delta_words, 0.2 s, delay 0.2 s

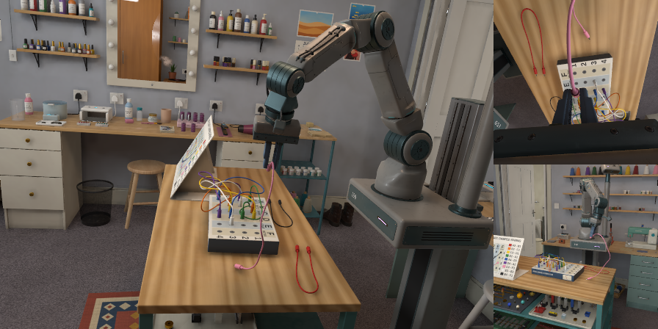R 87 283 959, -4 97 24, -100 -3 -4, 11. Base. Camera 1393, 3 29 96, 100 -9 0

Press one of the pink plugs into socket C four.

R right 15 up 46 near 18 tipnear 11 cw 28 close 11 B500500500
